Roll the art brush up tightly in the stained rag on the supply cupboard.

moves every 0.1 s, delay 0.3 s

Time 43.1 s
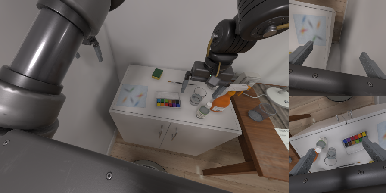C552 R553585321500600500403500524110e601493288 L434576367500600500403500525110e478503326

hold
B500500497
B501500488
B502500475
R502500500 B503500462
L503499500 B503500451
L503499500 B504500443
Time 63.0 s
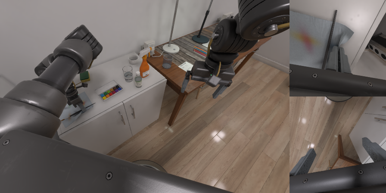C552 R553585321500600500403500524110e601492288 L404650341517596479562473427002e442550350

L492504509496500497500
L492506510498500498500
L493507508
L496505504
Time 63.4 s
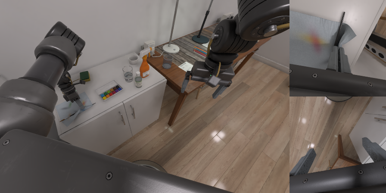C552 R553585321500600500403500524110e601493289 L401650345526591468559459430002e428548349

hold
L501500500
hold
hold
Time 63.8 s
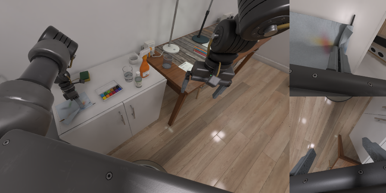C552 R553585321500600500403500524110e602493288 L398652348528590466558456431002e422551348

hold
L500498500500500500520
L500497500
hold
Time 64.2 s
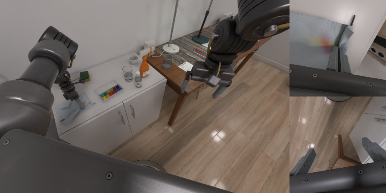C552 R553585321500600500403500524110e601493288 L398652348528590467558457431002e422551348

L500498500
L498496502501500501500
L496492504502500501500
L494487505503500502500
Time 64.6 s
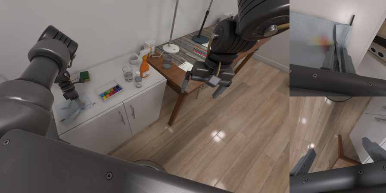C552 R553585321500600500403500524110e601493288 L398651348528590467558457431022e422550349

L492486503504499504500
L491488498504497505500
L490493491504494506500
L487496482505490509500
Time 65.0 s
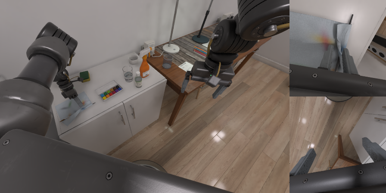C552 R553585321500600500403500524110e601493288 L396648350526592470559460430022e424546348

L484497475507487511500
L486498473507486511500
L488499474506487509500
L491502474505486508500
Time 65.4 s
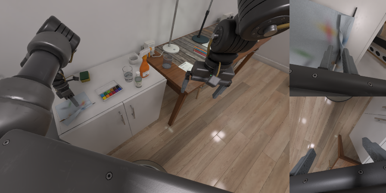C552 R553585321500600500403500524110e601493288 L391645345518596479570472435022e429543349

L492504472505484508500
L495505471506483507500e497503500
L496505472506484507500e493504499
L497505478504487506500e493504499
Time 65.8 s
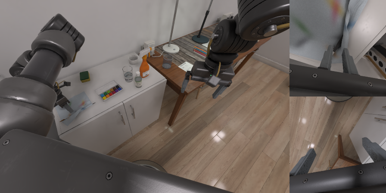C552 R553585321500600500403500524110e601493288 L387645334509599490585488449022e431543349

L498505486503491504500e496504500
L499507492e496508500
L500509495
L500506497
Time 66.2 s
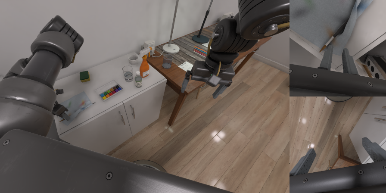C552 R553585322500600500403500524110e601493288 L385647324501600499594499467022e429544349

hold
hold
hold
L502502502500503500500
